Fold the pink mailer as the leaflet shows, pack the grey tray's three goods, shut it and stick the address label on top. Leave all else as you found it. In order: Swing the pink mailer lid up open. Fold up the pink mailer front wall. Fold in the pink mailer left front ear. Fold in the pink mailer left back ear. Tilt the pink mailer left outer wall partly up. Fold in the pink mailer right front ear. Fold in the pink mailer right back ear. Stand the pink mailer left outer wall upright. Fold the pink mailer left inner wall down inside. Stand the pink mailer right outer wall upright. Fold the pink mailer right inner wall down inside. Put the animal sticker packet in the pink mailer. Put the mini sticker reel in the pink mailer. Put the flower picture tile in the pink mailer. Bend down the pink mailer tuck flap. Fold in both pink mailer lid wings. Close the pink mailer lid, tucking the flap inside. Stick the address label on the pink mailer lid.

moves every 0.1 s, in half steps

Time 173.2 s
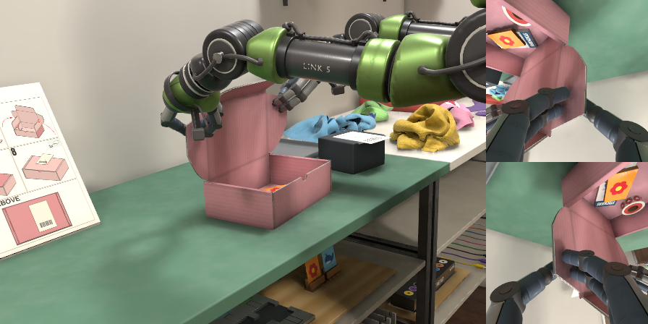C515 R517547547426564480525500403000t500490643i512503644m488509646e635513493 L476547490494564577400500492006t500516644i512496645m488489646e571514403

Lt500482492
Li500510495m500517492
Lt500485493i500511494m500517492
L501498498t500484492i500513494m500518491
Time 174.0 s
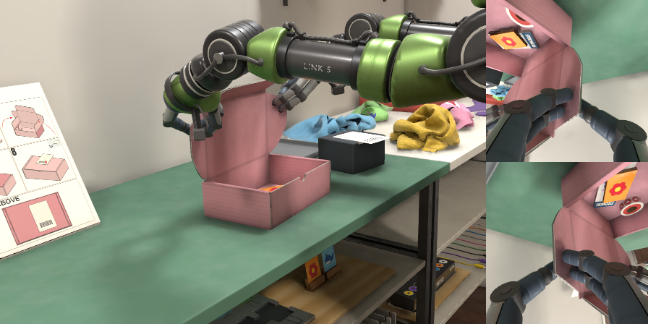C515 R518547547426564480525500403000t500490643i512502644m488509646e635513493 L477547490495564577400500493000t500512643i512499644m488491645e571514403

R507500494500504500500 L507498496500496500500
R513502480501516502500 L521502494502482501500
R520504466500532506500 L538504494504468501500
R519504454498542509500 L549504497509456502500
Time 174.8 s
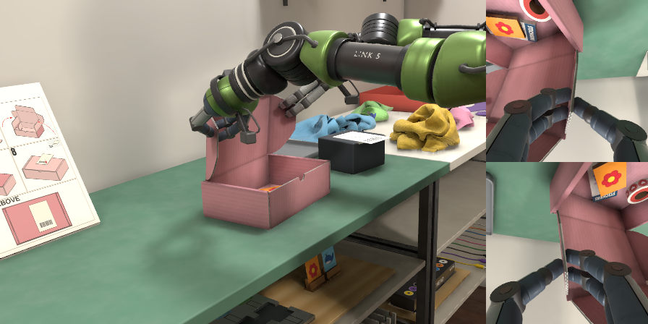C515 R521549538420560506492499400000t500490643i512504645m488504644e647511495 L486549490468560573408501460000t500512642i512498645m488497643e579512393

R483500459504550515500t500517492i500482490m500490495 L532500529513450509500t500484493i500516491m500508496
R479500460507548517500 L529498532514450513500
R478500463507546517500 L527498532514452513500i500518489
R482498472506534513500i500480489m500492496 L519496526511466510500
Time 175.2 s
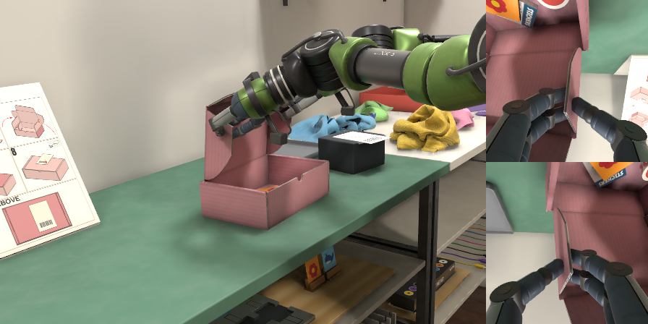C515 R518549533421553530464500407000t500489643i512506646m488502644e642512502 L490549494446553565423500436000t500512643i512496645m488499643e574513392

R489498480 L513496517i500520488m500505498
Ri500479487m500494496
hold
Li500522487m500503498
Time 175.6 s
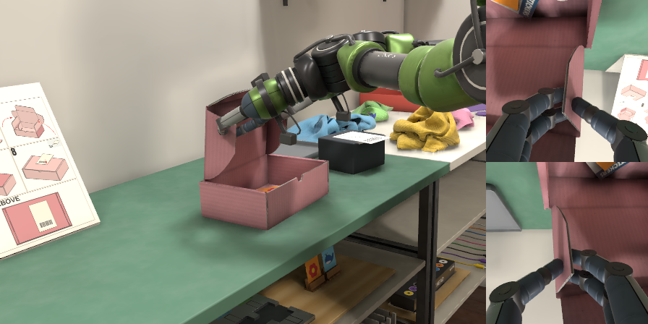C515 R517549532422550538456500410000t500489643i512506646m488502644e638513503 L491549495439550561429501429000t500513643i512495646m488499643e572513394

hold
R503506487502496506500 L510504499503502505500
R516518475506496515500i500478487m500495497 L522516488512504513500
R530532467512496522500 L536530478520506520500
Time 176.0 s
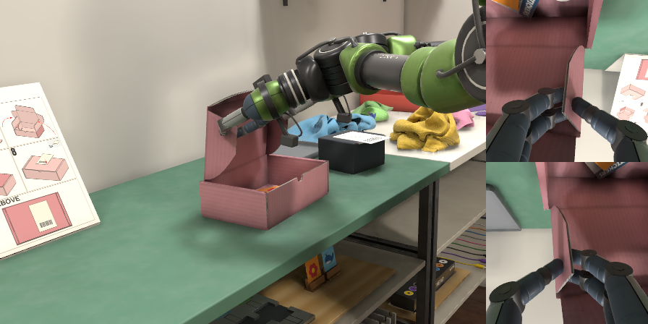C515 R518550531421547538456499410000t500489643i512506646m488502643e639512503 L492550494438548562430501429000t500513643i512495646m488499643e572513393

R540540462516496529500 L542540472523510525500
R540548464517494533500 L542546470528510528500i500523486m500502499
R539554469519490539500 L536550472531512529500
R538558479519488540500i500477486m500495498 L530554471531512531500i500524484
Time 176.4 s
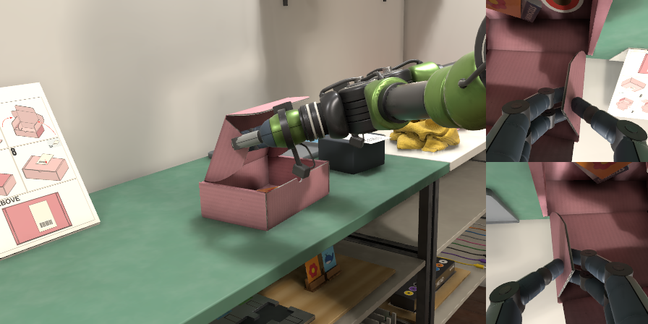C515 R524556526414529541457500410000t500489643i512506646m488502643e644511506 L498556489434529570427500431000t500512643i512495646m488499643e574512386

R539560490517488539500 L521556470531512529500
R532552496513490532500 L514548474525510524500
R522536498 L508532483516508514500t500485494
R510520497
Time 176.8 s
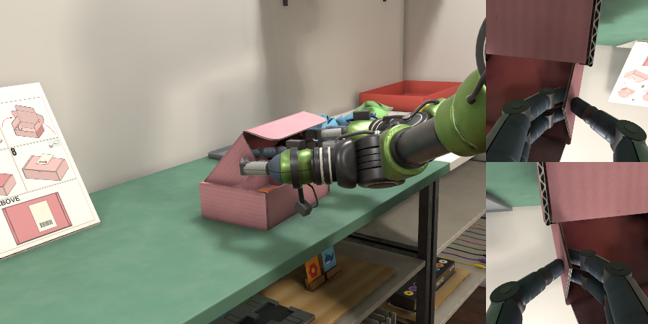C515 R529563525408508538462500408000t500490643i512505646m488504644e643511507 L500563485435508576424500435000t500511642i512496646m488497644e574512386

Rt500516493i500478485m500492496 Lt500486495m500506498
hold
hold
Rt500513495i500482489m500494498 Lt500490496i500518489m500505498
Rt500509497i500485490m500497499 Lt500497498i500507496m500502499
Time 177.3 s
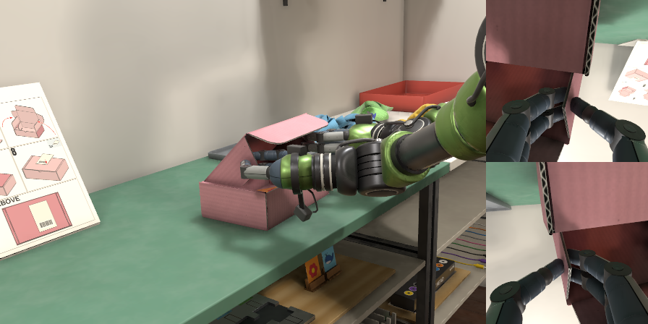C515 R530563525408506538462500407000t500490643i512504646m488504644e643512507 L500564485436506577423500436000t500511643i512496646m488497644e574512386

Rt500506498i500487491m500500501 Lt500501500i500499500m500499500
Rt500505499i500489493m500501501 Lt500502500i500498500m500498500
Rt500503500i500491495m500502501 Lt500502500i500497500m500496500
Ri500492496 L500500500t500503500i500496500m500495500
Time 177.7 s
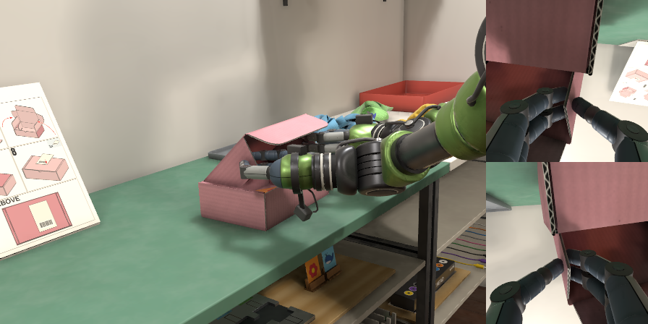C515 R530564525408507538462499407000t500489644i512505645m488506646e643511507 L500564485436507577423500436003t500514643i512494646m488495644e574512386

Rt500502500m500498499 Lt500514501i500483500m500484501
Lt500517502i500484501m500484502
Ri500493497m500499499 Lt500517502m500487502
Ri500494497 Lt500506501m500493501
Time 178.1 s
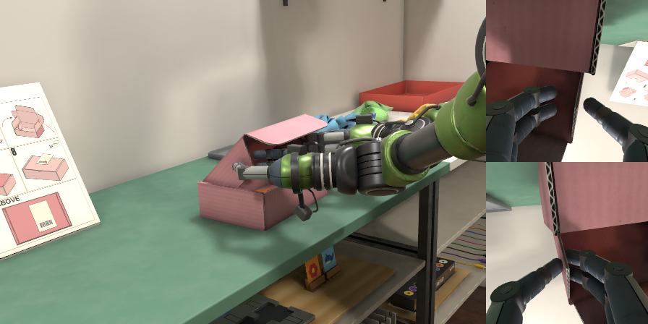C515 R530564525408507538462500407000t500488645i512504645m488506645e643511507 L500564485436507577423500436034t500530645i512479646m488479646e574512386

Rt500502499 L503500497t500497500i500497500
L510498483498504499500t500493500
L520496468495508495500m500499500
L531494452492510492500
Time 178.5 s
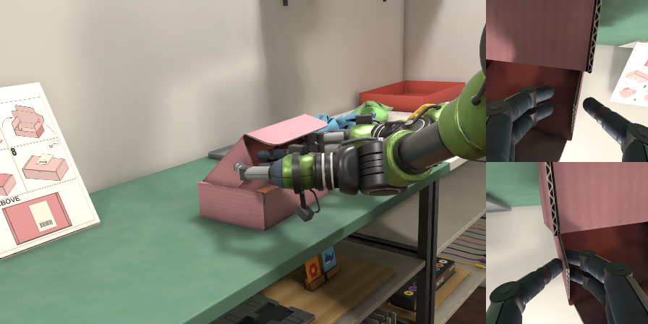C515 R530564525408507538462499407000t500488644i512504645m488506645e643511507 L501564483437509578422500437033t500527645i512476647m488476646e575511384

L534492443487510489500
L518490437479506483500
L495488433469502477500
L477482438464500474500
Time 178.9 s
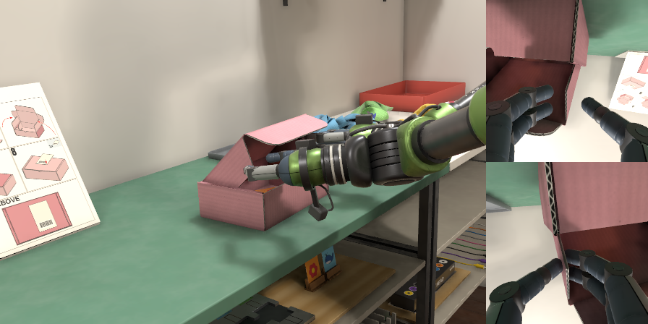C515 R530564525408507538462500407000t500487644i512504645m488506645e643511507 L505563474442522578420500440033t500526645i512476646m488476646e582507373

Ri500495498 L475476447460500475500
L503466464458508482500
L534458481456516491500
L558454499455522493500
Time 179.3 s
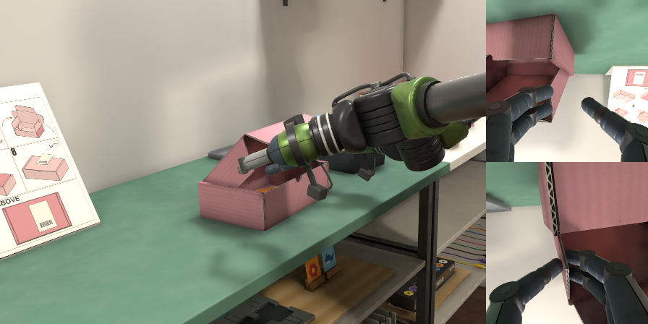C515 R530564525408507538462500407000t500487644i512504645m488506645e643511507 L504559466448546572418496443033t500526645i512476646m488476646e591503368

L566454513453524494500
L566458530452526490500
L565462543451528488500
L562464552453528486500
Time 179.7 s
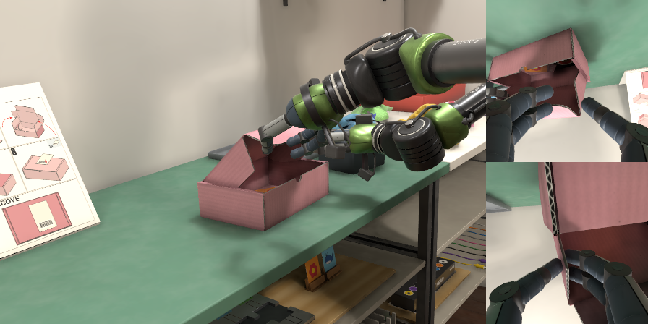C515 R530564525408507538462500407000t500487645i512504645m488506645e643511507 L515552470460565564411487457033t500526645i512476646m488476646e583502363

L557466557453530486500
L549470559452532484500
L542472563454532483500
L534474565456534483500
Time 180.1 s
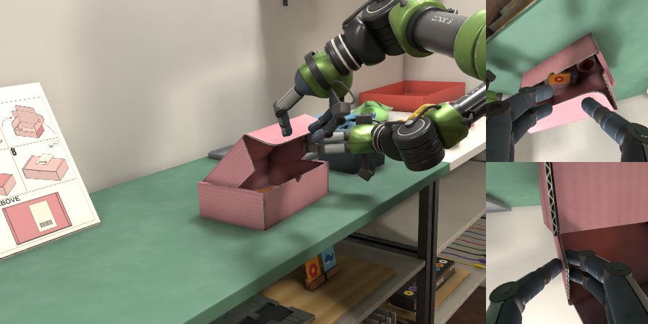C515 R530564525408507538462500407000t500487645i512504645m488506645e643511507 L523547479475583550404486476033t500526645i512476646m488476646e576507372

L526474566456534483500
L520476565458536482500
R500500500 L512480567458538482500
L504482567460540482500
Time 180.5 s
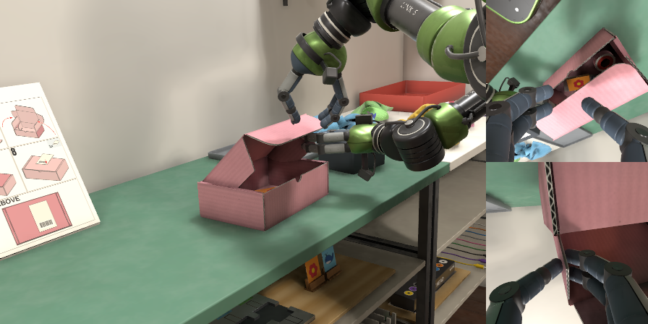C515 R530564525408507538462500407000t500487644i512504645m488506645e643511507 L527544489492594532400492498033t500526645i512476646m488476646e571513391

L495484568462540483500t500505500i500495500m500495500
L479486568464540483500t500511500i500488500m500488500
L464488568464542483500
L455486566466544482500
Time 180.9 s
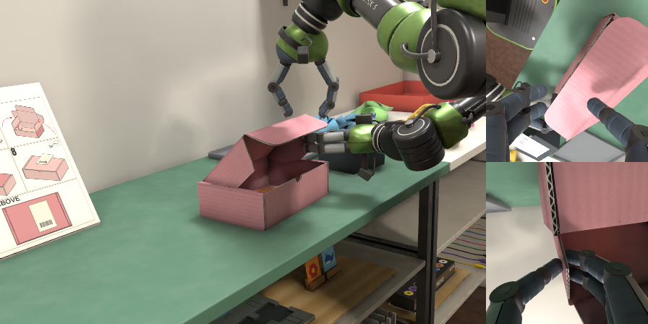C515 R530564525408507538462500407000t500487644i512504645m488506645e643511507 L525542500506599511402504521050t500534645i512467647m488467647e565514412

L457486563469544484500
L467490556473542483500
L479496547476538486500
L492506533483528490500
